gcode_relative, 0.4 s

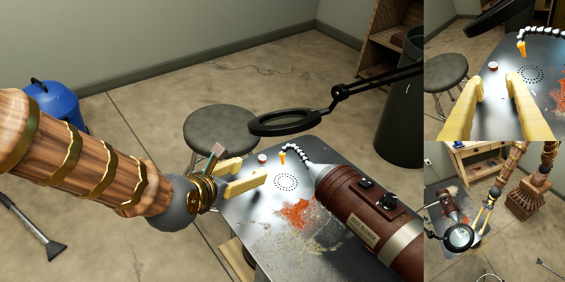R 204 -1067 36, 37 -77 -52, -90 -43 0, 45. Camera -254 -699 649, 65 -38 -66, -52 -86 -1

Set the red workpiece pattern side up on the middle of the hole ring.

G91 G1 X21.2 Y-44.7 Z-4.3
